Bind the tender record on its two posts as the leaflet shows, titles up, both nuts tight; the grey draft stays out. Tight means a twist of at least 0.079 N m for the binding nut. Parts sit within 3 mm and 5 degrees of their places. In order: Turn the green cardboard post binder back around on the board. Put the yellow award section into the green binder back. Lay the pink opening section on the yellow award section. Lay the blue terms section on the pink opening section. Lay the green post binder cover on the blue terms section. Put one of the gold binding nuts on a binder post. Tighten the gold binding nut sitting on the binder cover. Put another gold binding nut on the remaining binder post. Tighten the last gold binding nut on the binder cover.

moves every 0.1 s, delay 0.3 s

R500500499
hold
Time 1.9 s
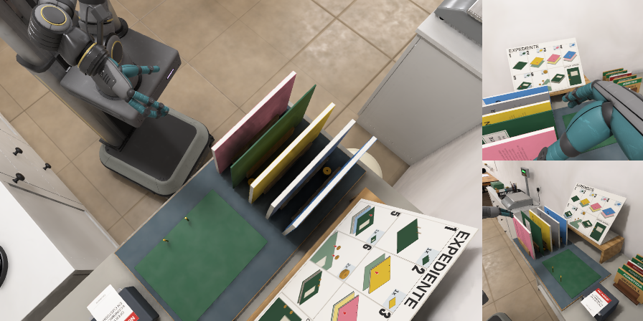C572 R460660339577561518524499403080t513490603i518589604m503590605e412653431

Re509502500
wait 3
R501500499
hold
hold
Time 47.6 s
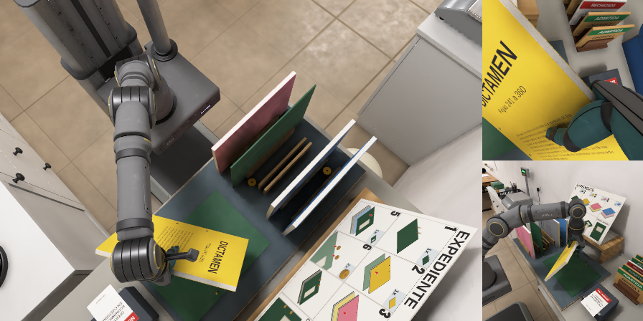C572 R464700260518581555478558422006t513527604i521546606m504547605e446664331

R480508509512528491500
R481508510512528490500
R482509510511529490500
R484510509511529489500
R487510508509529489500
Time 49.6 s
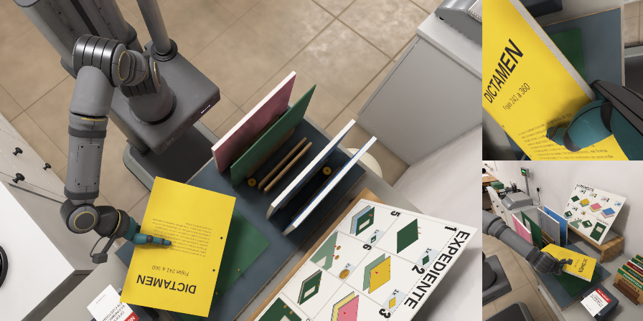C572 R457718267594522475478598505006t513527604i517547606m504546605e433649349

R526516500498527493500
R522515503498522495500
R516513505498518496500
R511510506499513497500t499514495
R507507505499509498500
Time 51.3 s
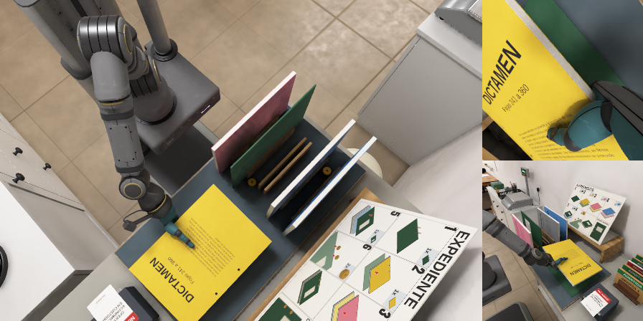C572 R470728266570508429496600506006t512528604i517547606m504547605e436646358

R499508500
R500506500t498514495
R500506500
R500506500
R500505500
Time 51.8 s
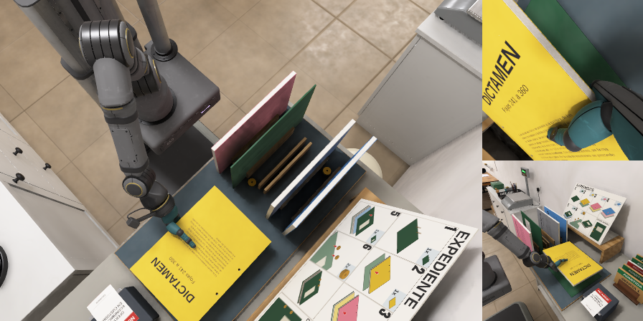C572 R470731266570504429493600499006t512528604i517547606m504547605e437647356

R500503500
hold
hold
hold
hold
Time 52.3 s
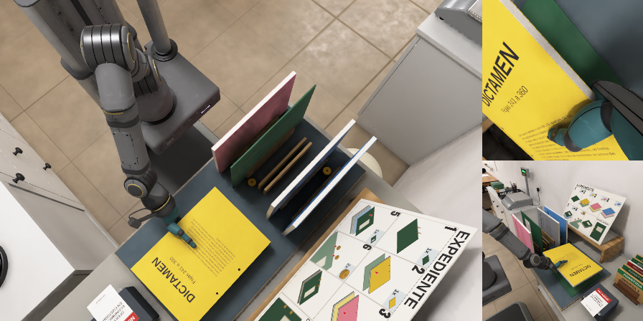C572 R470734266570504429493600499006t511528604i517547605m504547605e437647354

R500499500
R500501500
R499505500
R499508500
R499511500
R500510500501500501500
R500508500503500503500
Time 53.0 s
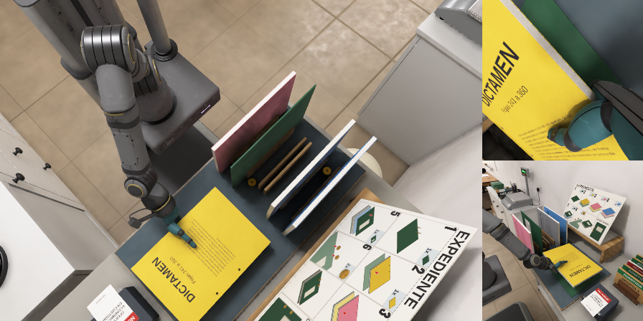C572 R470734266570504429493600498006t511527604i517547605m504547605e437647354

R501505500505500504500
R500502500506500506500
R500500500506500505500
R500500500504500504500
Rt500516494i500489495
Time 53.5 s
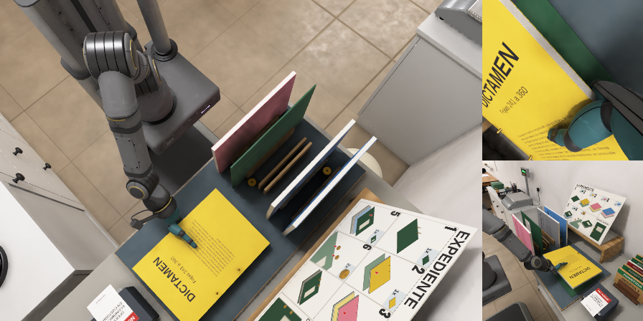C572 R469738266570507429491600501006t511527604i517547605m504547605e438648351

R500500500
hold
hold
hold
R499501500501500502500t500509498i500495498m500496498
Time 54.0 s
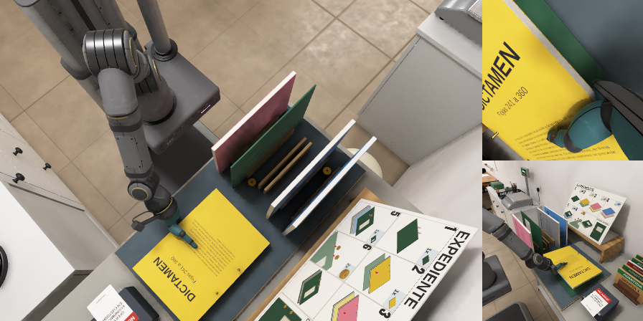C572 R469738266570512429487599505006t511526604i519545605m504545604e438648352

R498501501502500503500t500500501i499500500m500499500
R496501504t500499500i500501500m500501500
R493501507t500499500i499502500m500502500
R491501510502500501500t500498499m500502499
R489500511503500501500t500499499i500500499m500500499
R489500511505500503500t500501500i500498499
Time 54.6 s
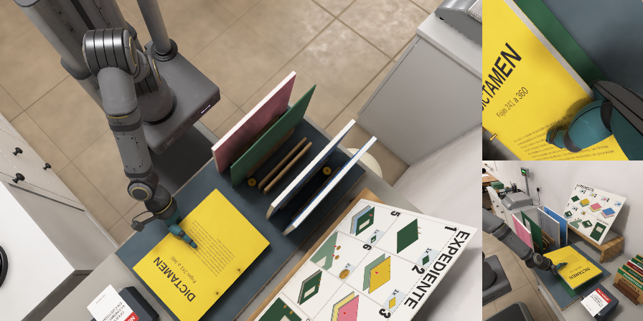C572 R469739267569515430486599506010t511524604i519548606m504547605e438648352

R490501511506501504500m500497498
R491502510509501507500i499496499m500496498
R491502510510500508500t500501500i499495499m500495498
R491503509512500510500i500495498m500495498
R490504509512500511500i500495498m500495498
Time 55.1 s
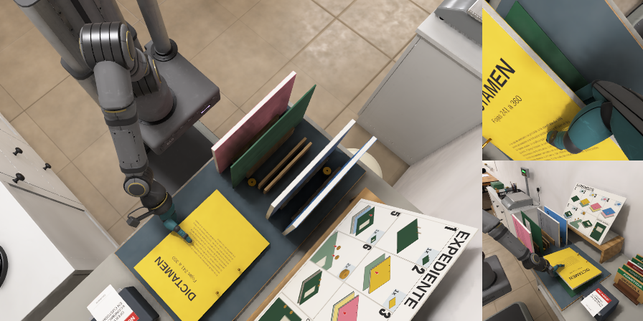C572 R465740271568521430482598512014t511524604i519551606m504551605e436647356

R490505509511501510500
R489506510510501509500m500496498
R488505511508501507500
R488504511507500505500
R488503511506500504500
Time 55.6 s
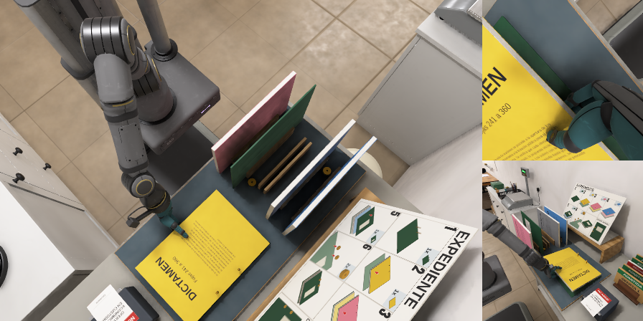C572 R462742274565538434471592525011t511525604i519548605m504549604e437646358

R489501511505500503500
R489500511
R490500511502500500500t500502499m500499499
R492499508
Ri500502500m500502500
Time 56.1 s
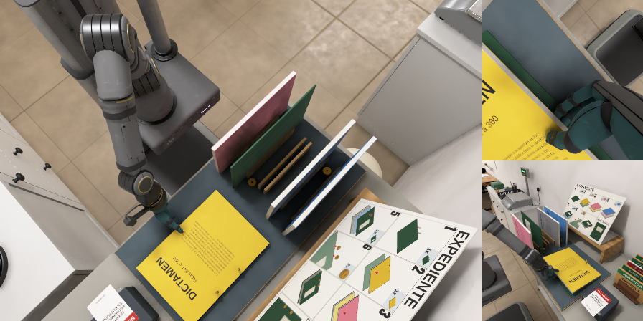C572 R457744279562548438465588532011t510524604i519548605m504548604e437645359

Rt501500500i501506501m501505501
Rt502500501i501506501m501506502
R500500500i501504501
hold
Rt500497500i500504500m501506501
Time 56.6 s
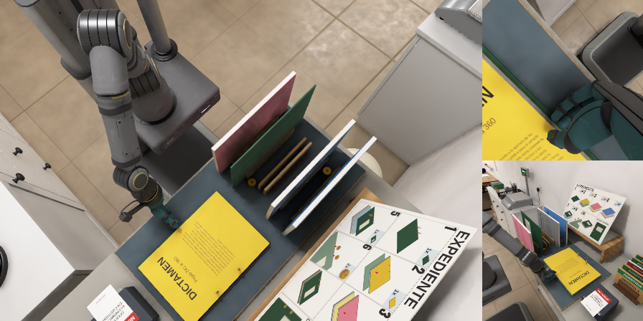C572 R455744281562548438465588533011t511525603i519550605m504550604e435645361

R499497501t500495500i500506500m501509501
R498492502500499501500m501510500
R498482502501494502500m501510500
R500471501502489503500m501508500
R504458499503480505500m500502500
R508449497504472508500m500497500
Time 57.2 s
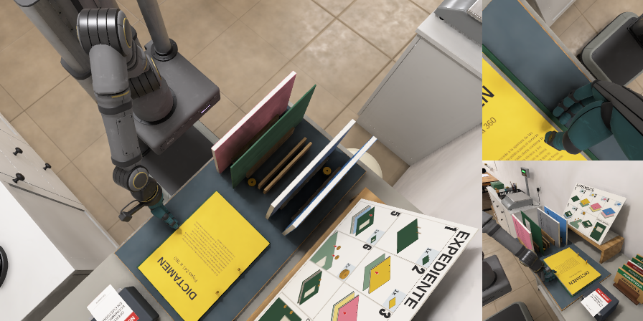C572 R455743281562548438465588533022t512521604i519557605m505556605e435645362

R512442494505464511500m499496500
R515439491506458513500
R519440492505455514500m500498500
R522442494504454515500
R525448499501454516500
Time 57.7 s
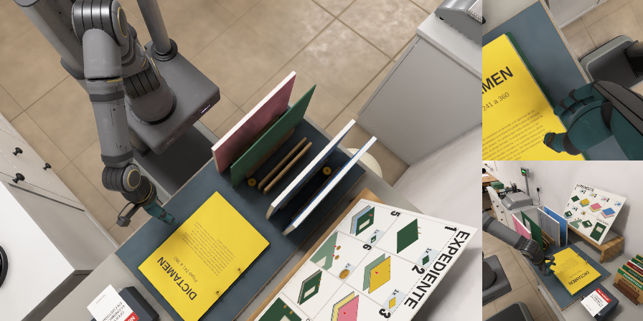C572 R456728282572555457451584525026t512520604i520558605m506560605e433644367

R527453503498454517500
R529459507495454517500
R531463510492455517500
R532466513491455517500
R533467515491455517500
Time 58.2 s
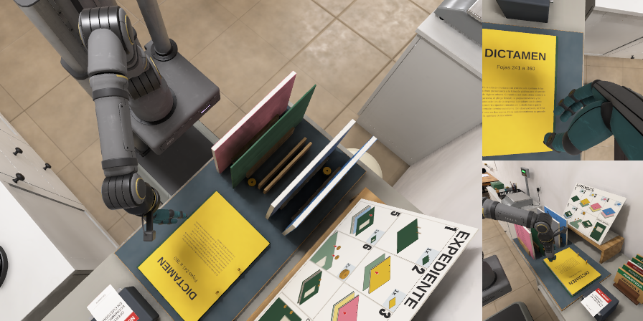C572 R465706282569572506429569487025t512520604i520558605m506558605e437645362

R533468516490455517500
R532469519489455517500
R531472526487456515500
R529476534484456512500
R526482545482456508500
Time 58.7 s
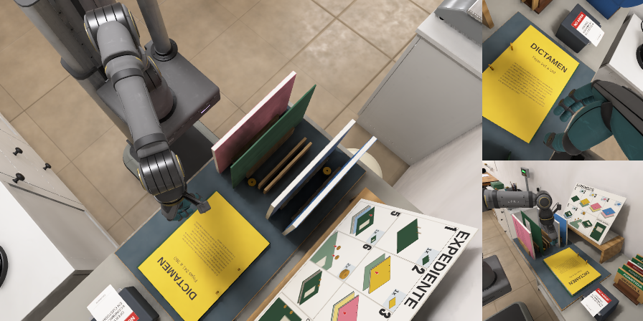C572 R475695287543586528435551444025t512520604i520558605m506558605e439645363

R524486554479456505500
R522489561478457503500
R521491564477457501500
R521493565477457501500
R521494565478457500500
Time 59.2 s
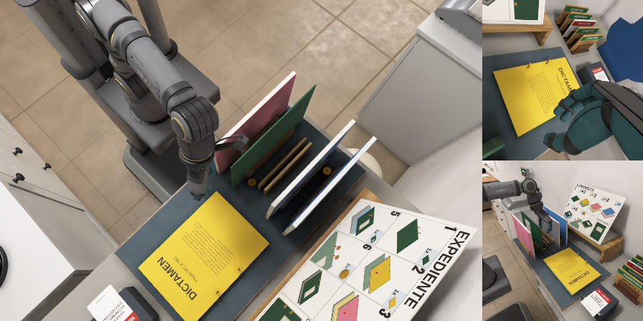C572 R485687301513596525473527408025t512520604i520558605m506558605e433643374

R523497562481458501500
R525500559486460501500
R531506552494464503500
R536512546501468506500
R539516537507473507500
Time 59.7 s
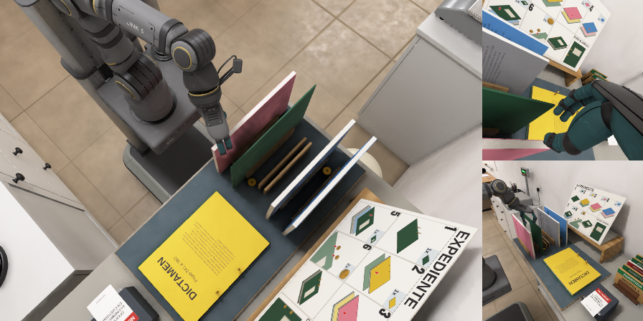C572 R492684325505600500527498404025t512520604i520558605m506558605e414647390

R538518530510477508500
R532515522510483507500
R524512515508488505500
R514507508505493503500
R507504504
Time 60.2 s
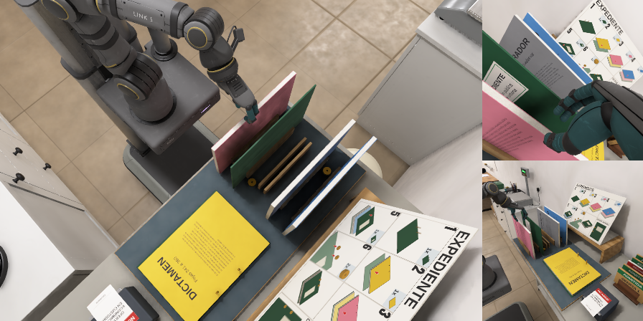C572 R505689343498600500566501425025t512520604i520558605m506558605e414646385

hold
hold
hold
hold
R500504498
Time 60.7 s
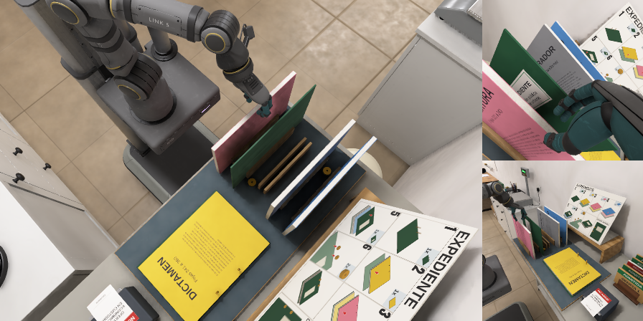C572 R510691347494600505572508431025t512520604i520558605m506558605e417645383

R500510498
R500522497501501501500
R500534497
R500545498
R500551498
R500549499
